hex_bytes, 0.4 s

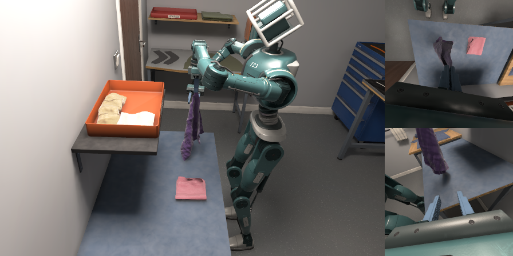R 53 851 1549, -15 47 -87, -99 0 17, 40. L 54 620 1259, -1 99 -14, -16 -14 -98, 2. Base. Camera 1028, 3 56 83, 100 -6 0

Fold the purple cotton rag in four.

800800800800800800A1F800800800800800800FFF800800800
